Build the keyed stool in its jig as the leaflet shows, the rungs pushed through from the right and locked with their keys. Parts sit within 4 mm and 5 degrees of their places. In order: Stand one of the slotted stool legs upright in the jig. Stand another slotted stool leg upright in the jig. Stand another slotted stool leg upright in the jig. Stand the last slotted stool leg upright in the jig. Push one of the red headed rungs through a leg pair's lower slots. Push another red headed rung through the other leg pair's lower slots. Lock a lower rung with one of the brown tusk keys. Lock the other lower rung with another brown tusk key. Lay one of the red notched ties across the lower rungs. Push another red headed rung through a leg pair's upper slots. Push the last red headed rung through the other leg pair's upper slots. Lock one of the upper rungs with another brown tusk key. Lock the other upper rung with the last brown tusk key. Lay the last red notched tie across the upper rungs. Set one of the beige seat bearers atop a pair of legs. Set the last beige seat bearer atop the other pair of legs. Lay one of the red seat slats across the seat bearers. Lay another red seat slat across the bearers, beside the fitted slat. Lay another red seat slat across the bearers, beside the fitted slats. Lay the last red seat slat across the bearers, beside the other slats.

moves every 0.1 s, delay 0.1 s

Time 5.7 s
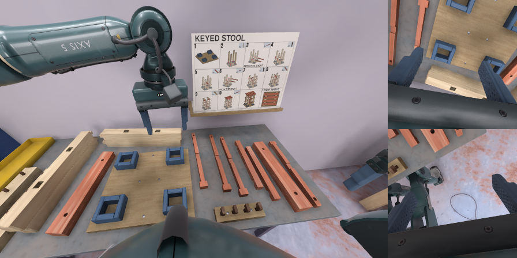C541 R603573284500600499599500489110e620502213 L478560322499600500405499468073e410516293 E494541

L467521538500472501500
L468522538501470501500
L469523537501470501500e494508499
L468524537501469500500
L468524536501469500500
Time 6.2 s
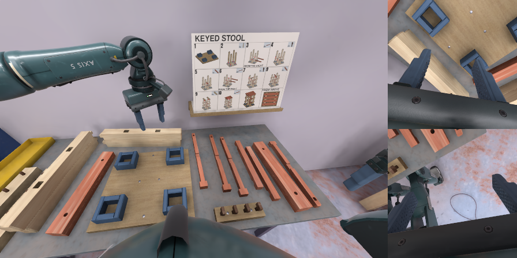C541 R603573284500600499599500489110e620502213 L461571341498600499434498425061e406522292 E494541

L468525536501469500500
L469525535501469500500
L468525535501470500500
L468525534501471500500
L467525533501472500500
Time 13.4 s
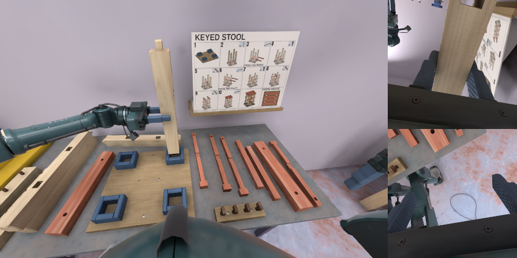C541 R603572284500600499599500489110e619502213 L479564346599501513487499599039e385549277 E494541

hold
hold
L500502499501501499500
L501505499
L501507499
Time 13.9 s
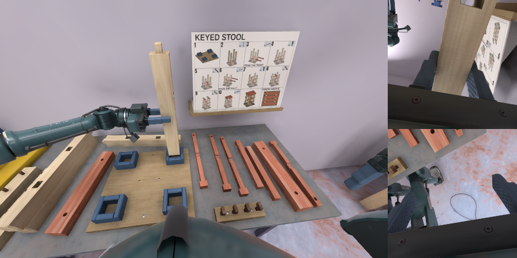C541 R603572284500600499599500489110e619502213 L479565346599500513487498599039e385550277 E494541

L500508500
L500511500
L500514500
L500516500
L500516500500500499500
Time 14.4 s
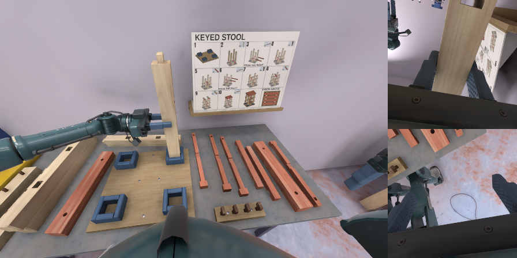C541 R603572284500600499599500489110e619502213 L479571346599500513487498599039e386553277 E494541

L500514499
L500511499
L500506500
L501502500
hold
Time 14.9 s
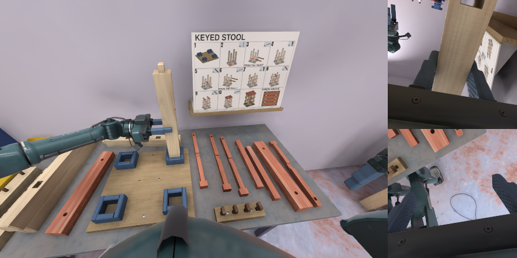C541 R603572284500600499599500489110e619502213 L479576347599500513487498599039e387556278 E494541

hold
L500501500
L500500500500500500522
hold
hold
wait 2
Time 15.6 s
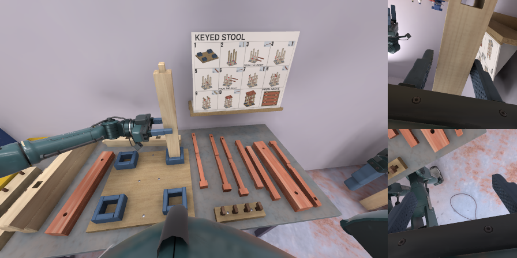C541 R603572284500600499599500489110e619502213 L479576346599500513487498599061e387556278 E494541

hold
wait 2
L485500498
L470501497500500501500e489492489
L457503499499500507500
L454506503498501514500
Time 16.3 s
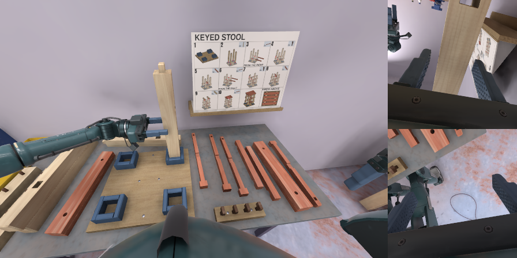C541 R603572284500600499599500489110e620502213 L471577345599502513487498599061e383553274 E494541

L457512511496502523500
L461517519495502530500
L466521524496502533500
L470524526496501534500
L473527527497501534500
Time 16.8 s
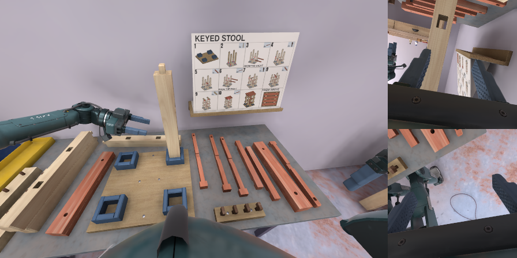C541 R603573284500600499599500489110e620502213 L450585353588546509490500599061e386539279 E494541

L474528529498501534500
L475530530498501534500
L477530530498501534500
L482526524499501528500
L488522517500500522500
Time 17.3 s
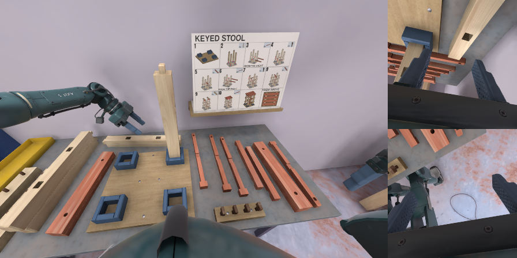C541 R603573284500600499599500489110e620502213 L436599368547588504491500600061e405533294 E494541

L494514509500500512500
hold
L500501500500500501500
hold
hold
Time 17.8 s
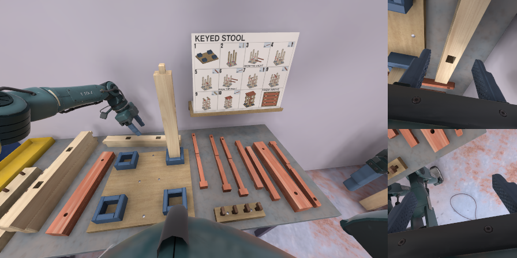C541 R603573284500600499599500489110e620502213 L434603371534594504490499600061e409533296 E494541

L499513503500503500500
L497525506501505500500
L497535507500505500500
L497535506500504500500
L499535503
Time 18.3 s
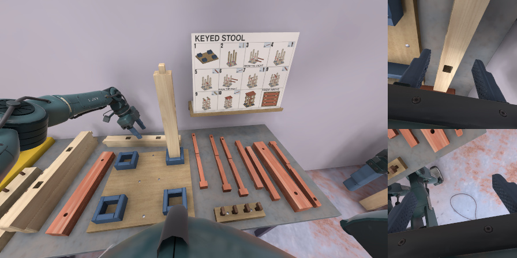C541 R603573284500600499599500489110e620502213 L433614373534594502496499600061e417545300 E494541

L499533501
L500526501
L500518501
L500508501
L500503500
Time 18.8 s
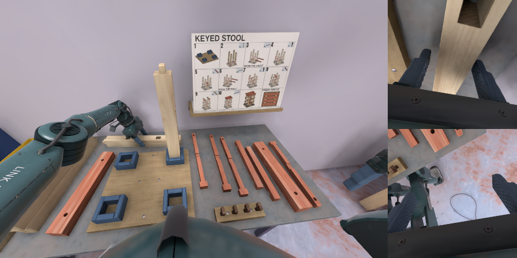C541 R603573284500600499599500489110e620502213 L432627374534594502498499600061e426557301 E494541

hold
L500500500500500501460
L500500500500500500460
L500500500500500500460
L500500500500500500460
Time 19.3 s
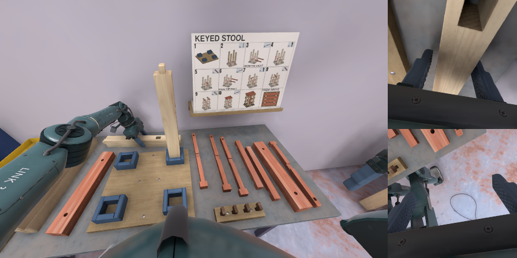C541 R603573284500600499599500489110e620502213 L432627374534594502498499600047e426557301 E494541

L500500500500500500460
L500500500500500500490
L500500500500500500490
L500500500500500500490
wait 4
L500487501
L500474501
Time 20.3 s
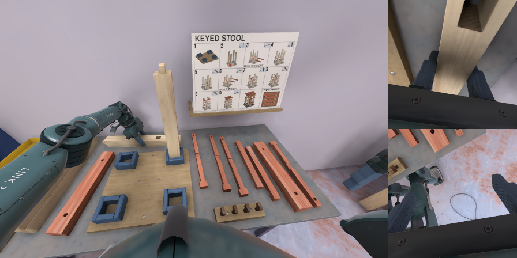C541 R603573284500600499599500489110e620502213 L433626373533594501498499600039e424555301 E494541

L499460501501500500500
L499452500
L498445501501499499500
L498441501501499498500
L496439501501499497500
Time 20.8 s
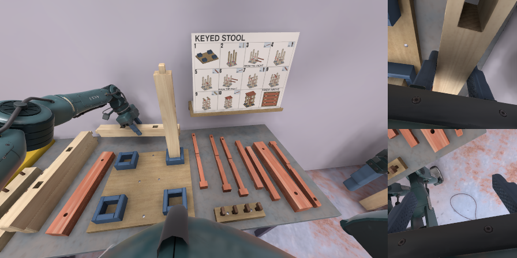C541 R603573284500600499599500489110e620502213 L432602374534594503496498600039e413537298 E494541

L494440501502498496500
L490440501504497495500
L487440499505496493500e482471485
L483444496508497490500e474474479
L479448493511499488500
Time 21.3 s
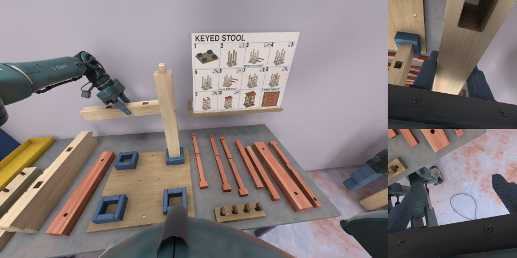C541 R603573284500600499599500489110e619502213 L426572373544589513491490599039e404522291 E494541

L478456488516503486500
L479464485519506486500
L479471481521508487500
L479474479522508489500
L481478477523508491500
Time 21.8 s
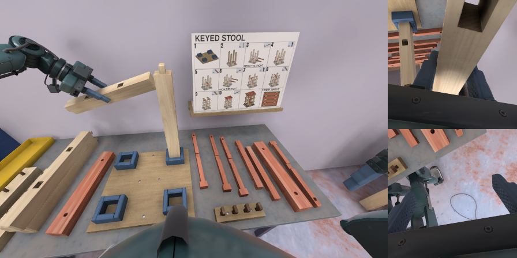C541 R603573284500600499599500489110e620502213 L415554365564569534496459591039e383522271 E494541

L483480476524509493500
L484483474524509495500
L485485474524509496500
L486486473524509498500
L487487472525509499500
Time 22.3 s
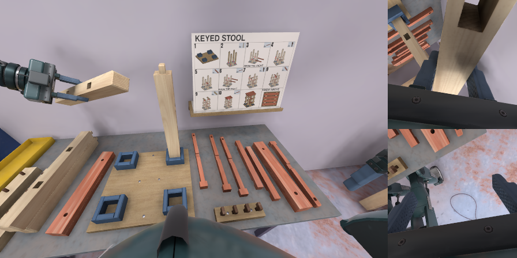C541 R603573284500600499599500489110e620502213 L407546351576545547505424565039e371530251 E494541

L489488472525508501500
L490490473524508503500
L492490474524509505500
L495492475523510506500
L497493477523510507500
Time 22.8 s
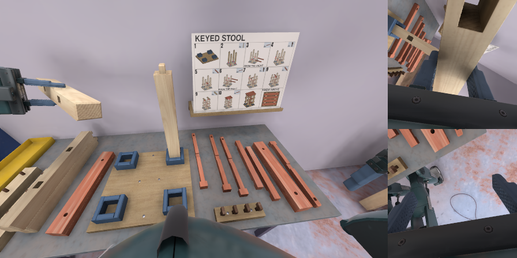C541 R603573284500600499599500489110e620502213 L403541337581529551520405524039e367536236 E494541

L498495479523510508500
L500496481522510508500
L502498483521511509500
L505499486521511510500
L506501488521512510500
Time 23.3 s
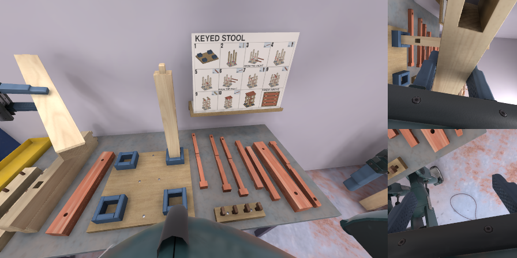C541 R603573284500600499599500489110e620502213 L404540328586525545537409480039e367538229 E494541

L507503491520512510500
L509504493520513510500
L511506497520513510500
L513508499520513510500
L514510503519514510500e502496514
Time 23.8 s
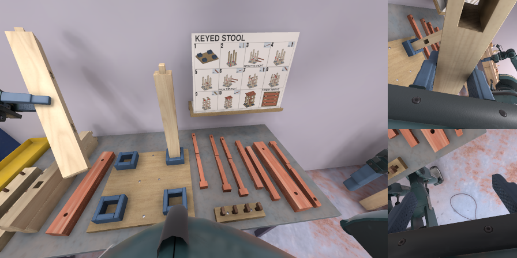C541 R603573284500600499599500489110e620502213 L408543325590528535544432441039e367538232 E494541

L515511505519515509500e503496518
L516514509519515508500e503498521
L517517511519514508500e504499524
L518519514520515507500
L519522517520515506500
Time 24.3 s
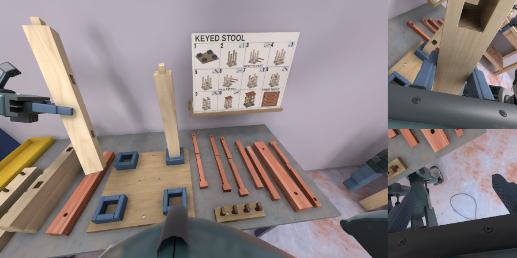C541 R603573284500600499599500489110e620502213 L417551330592533521533465412039e368537244 E494541

L520526520521515505500
L518527520521514504500
L513526515518511502500
L507520509514507500500
L503511504508503499500
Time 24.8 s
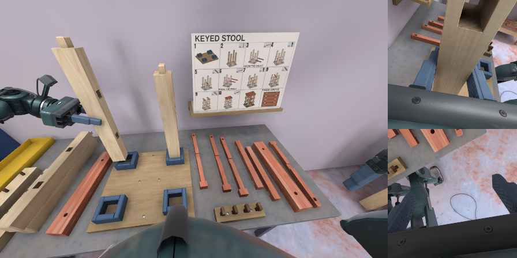C541 R603573284500600499599500489110e620502213 L424565339593534513514499401039e373542257 E494541

hold
L500499500
L500499500500500500500
hold
L500502499501501500500
L500506499
L500509500
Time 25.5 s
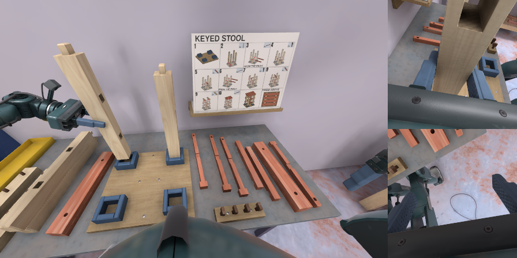C541 R603573284500600499599500489110e620502213 L425567339593533512512502401039e373543258 E494541

L500509500
L500510500
L500512499
L500516500
L500518500
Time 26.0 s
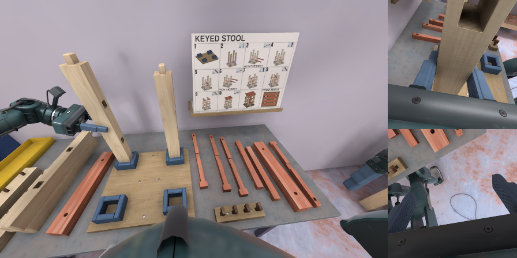C541 R603573284500600499599500489110e620502213 L425573339594533512512502401039e373545258 E494541

L500516500
L500512500e501500502
L500507500
hold
hold
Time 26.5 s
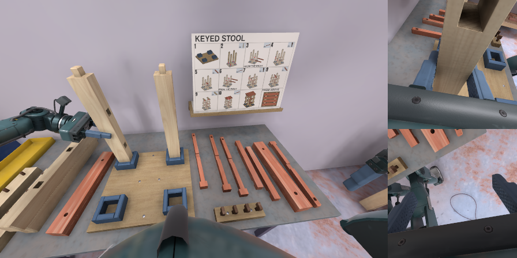C541 R603573284500600499599500489110e620502213 L425578340594533512512502401039e374546259 E494541

L500502500
L501501500500501501522
hold
L500501500500500500500
hold
hold
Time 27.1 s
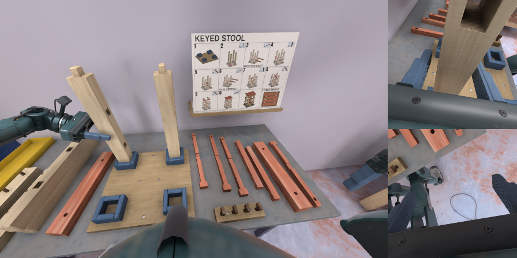C541 R603573284500600499599500489110e620502213 L425579340594533512512502401061e374546260 E494541

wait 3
E509500
E533500
E565500
E593500
E604500
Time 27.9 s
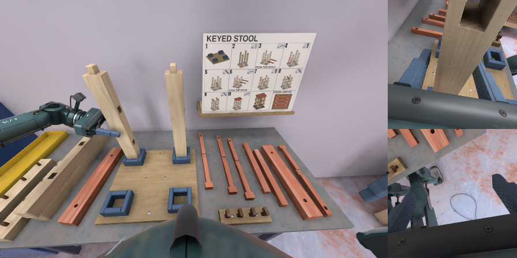C541 R610573268500600499597500474110e616502195 L442579350594533497497502400061e380546279 E503541

E593500
E563500
hold
hold
hold
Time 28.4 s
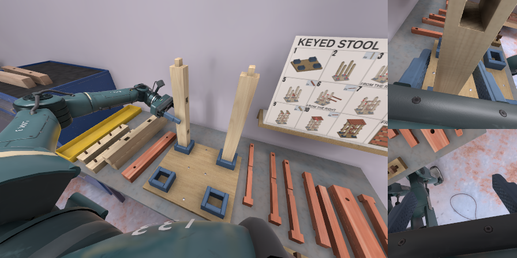C541 R617573225499600499580500440110e595502155 L491579363587533462460502409061e407546320 E525541

hold
hold
hold
L488495505
L475490512500499501500
L465489517499495505500
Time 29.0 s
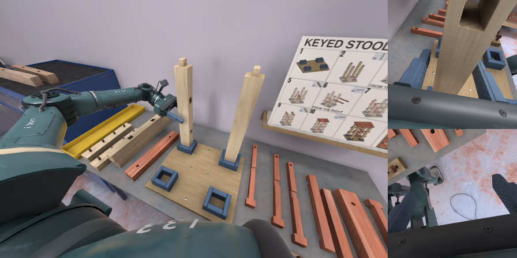C541 R617573224499600499579500439110e594502155 L489577365586533462459502409061e407545320 E525541

L463492517497491510500
L463499517495484516500
L467506516494477518500
L471510513494473518500
L472512512494472518500
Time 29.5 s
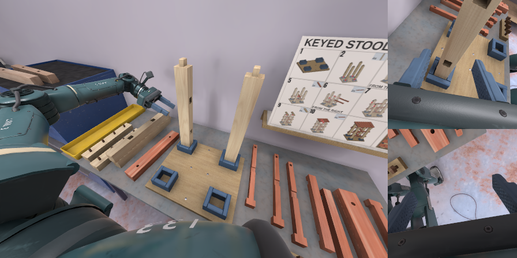C541 R617573224499600499579500439110e594502155 L471577373584551482486487402061e396541312 E525541

L473512511495472517500
L473513510495471517500
L472513509494471517500
L470513508494471517500
L468513507494472518500
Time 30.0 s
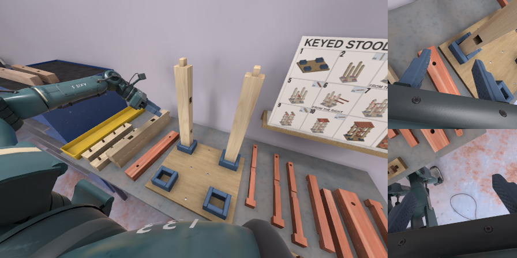C541 R617573224499600499579500439110e594502155 L457583378566574515541481411061e388539302 E525541

L466513507494472518500
L463513507494473519500
L462513506495474519500
L467510505498477516500
L476507503500482511500
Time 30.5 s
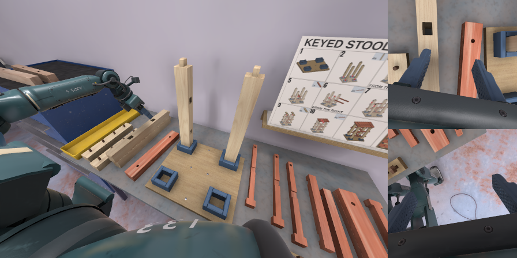C541 R617573224499600499579500439110e594502155 L438590381527592529582494443061e386539299 E525541

L487504501500490506500
hold
hold
hold
L500513500
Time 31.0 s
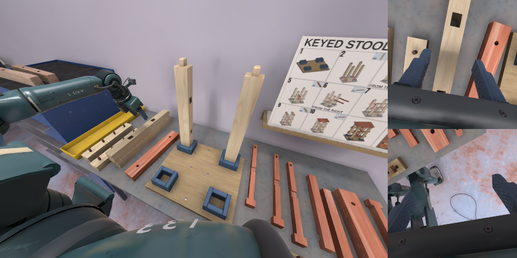C541 R617573224499600499579500439110e594502155 L433591381516593532589500454061e386539299 E525541

L499526500499500500500
L498535499
L498536499
L499535499
Re500500501 L500533500e504500506
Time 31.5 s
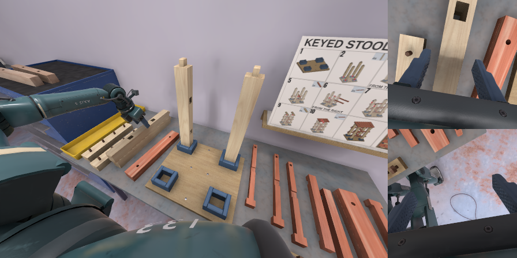C541 R617573224499600499579500439110e594502155 L433608381516594531589500454061e387541301 E525541

L500526500
L500516501
L499509499
hold
hold
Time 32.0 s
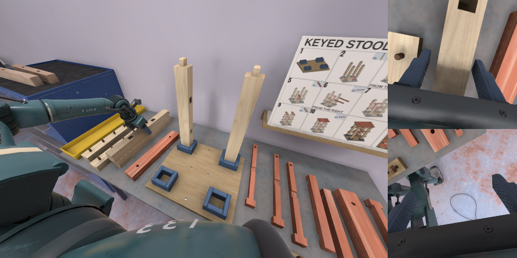C541 R617573224499600499579500439110e594502155 L433615381516594531589500454061e388541302 E525541

L500500500500500500460
L500500500500500500460
L500500500500500500460
L501500500500500500460
L500500500500500500460
L500500500500500500490
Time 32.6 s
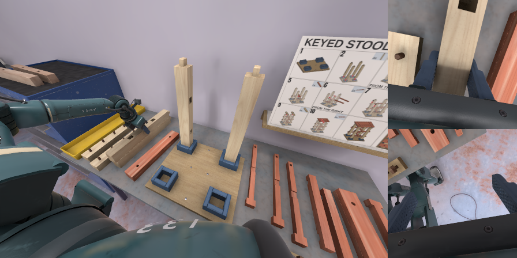C541 R617573224499600499579500439110e594502155 L433615381516594531589500454039e388541302 E525541

L500500500500500500490
L500500500500500500490
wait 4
L500488500
L500475500
L501460499500502498500
L501453496500504495500
L500447492500507491500
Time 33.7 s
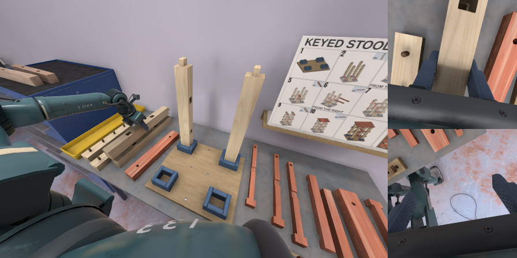C541 R617573224499600499579500439110e594502155 L433605381518594530588498452039e386540299 E525541

L500444487501509488500
L501443482502511485500
L503443479503513483500
L507444477504514480500
L511447476504514478500
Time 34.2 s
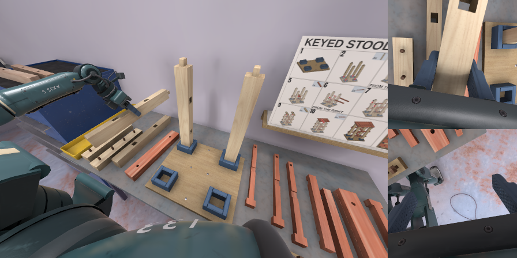C541 R617573224499600499579500439110e594502155 L434577372546585527574480436039e380541287 E525541

L515451476505513478500
L519454478506513478500e496508487
L523458478506513478500e498509492
L528460478506513477500
L532463478507513478500
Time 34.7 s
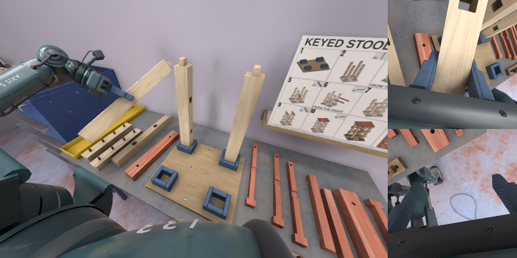C541 R617572224499600499579500439110e594502155 L443553360580557519545465418039e378545281 E525541

L536465477507513478500
L541468476507512479500
L545472474507512479500
L549477473507512480500
L550482472507512481500
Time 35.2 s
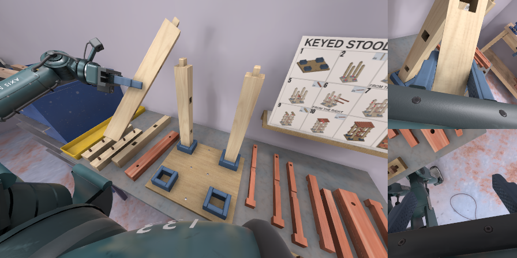C541 R617573224499600499579500439110e594502155 L464537348598520504511466407039e378545281 E525541

L551489470506511483500
L551495469506510485500
L550501468505509488500
L548506466505509489500
L545511464504509490500
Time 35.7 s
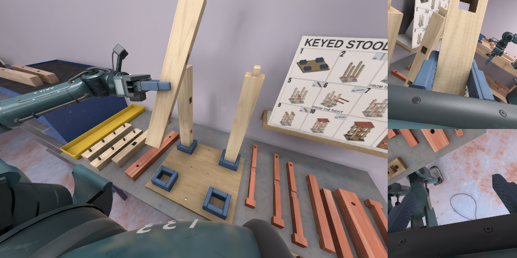C541 R617573224499600499579500439110e594502155 L490533333599493487486478404039e381541291 E525541

L543516462504509491500
L541520461504508492500e522488532
L537523461504507492500e524489534
L533528460503507493500
L529532459503506493500
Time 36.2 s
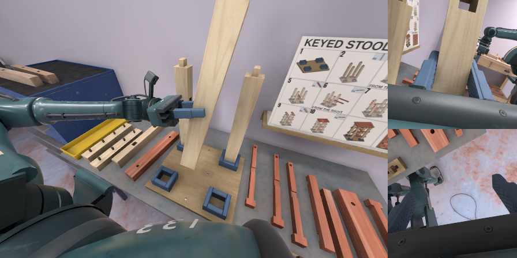C541 R617573224499600499579500439110e594502155 L512542314594478472470490405039e393537308 E525541

L524534460503506492500
L520536462503505491500
L514534471502504491500
L508529481502503492500e519531511
L503516491
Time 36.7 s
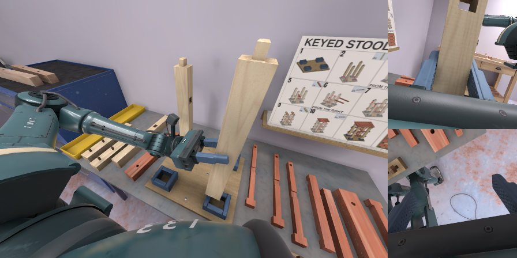C541 R617573224499600499579500439110e594502155 L523560297587466463461500408039e407549320 E525541

L500506496
hold
hold
L500502500
L500505499500500499500
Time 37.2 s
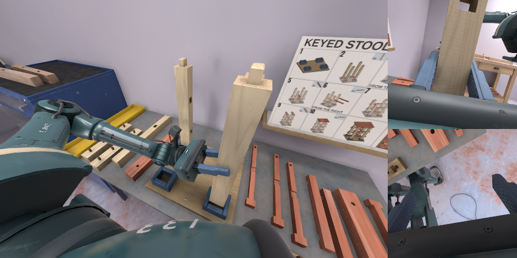C541 R617573224499600499579500439110e594502155 L523563296586465462460501408039e408551320 E525541

L500508499
L500509499
L500511500e501511498
L500513500
L500516500
